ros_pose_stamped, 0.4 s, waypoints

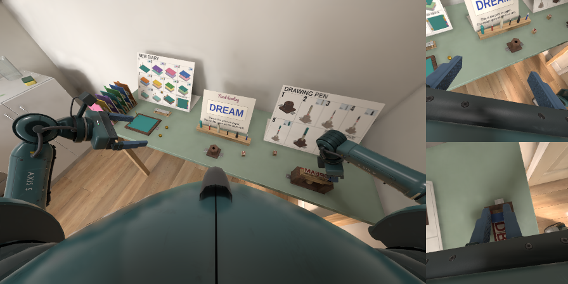R 349 -484 110, -20 -51 -83, -94 35 1, 21. L 419 264 294, 53 -57 -63, -79 -59 -13, 110. Base. Camera 104 1 648, 61 1 -79, 1 -100 0
right_pose: {position: {x: 0.3488, y: -0.4842, z: 0.1095}, orientation: {x: 0.547, y: -0.786, z: 0.162, w: 0.238}}
right_gripper: {position: 0.0210}
left_pose: {position: {x: 0.4189, y: 0.2637, z: 0.2939}, orientation: {x: 0.793, y: -0.429, z: 0.410, w: 0.138}}
left_gripper: {position: 0.1100}
base: {forward: 0.0000, left: 0.0000, turn_left: 0.000}

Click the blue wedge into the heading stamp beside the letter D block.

right_pose: {position: {x: 0.3488, y: -0.4844, z: 0.1013}, orientation: {x: 0.548, y: -0.786, z: 0.162, w: 0.238}}
right_gripper: {position: 0.0000}
left_pose: {position: {x: 0.4190, y: 0.2638, z: 0.2939}, orientation: {x: 0.793, y: -0.429, z: 0.410, w: 0.138}}
base: {forward: 0.0002, left: -0.0001, turn_left: 0.000}
